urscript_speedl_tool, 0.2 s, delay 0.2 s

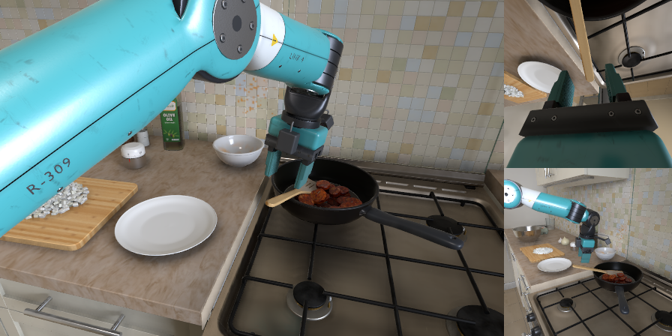R 69 292 554, -18 98 -3, 85 14 -51, 52. Camera 417, 1 45 89, 100 -1 0

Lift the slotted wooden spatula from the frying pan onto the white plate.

speedl(in_tool([0.000, -0.007, 0.082, 0.00, 0.00, 0.00]), a=5)
rq_move(115)
